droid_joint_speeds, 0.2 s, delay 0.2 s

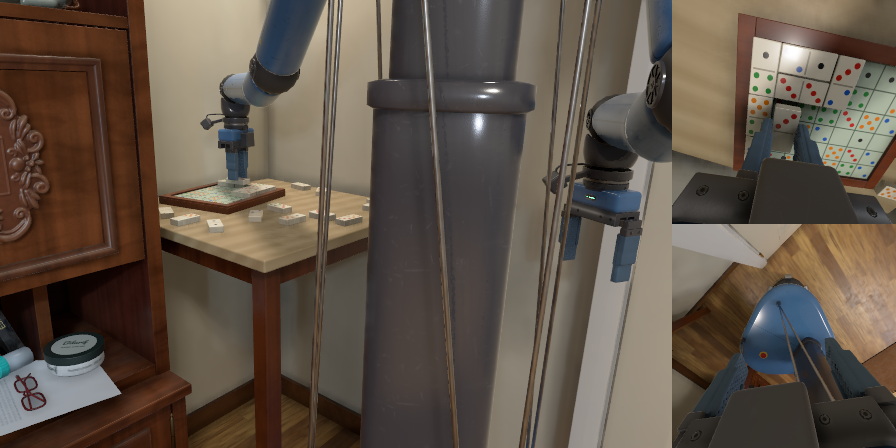R joints -4 -47 135 0 -88 54, 154 -210 813, 0 0 -100, -76 -65 0, 94. L joints 45 41 48 0 -89 -143, 492 624 838, 0 0 -100, -99 14 0, 28. Torso joints 693. Base. Camera -712 -74 1078, 91 31 -26, 33 -94 2

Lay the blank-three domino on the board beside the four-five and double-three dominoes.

[0.01, 0.00, 0.00, 0.00, 0.00, -0.01, 0.00, -0.01, 0.03, -0.14, 0.00, 0.12, 0.01, 0.76, 0.000, 0.000, 0.000, 0.00]
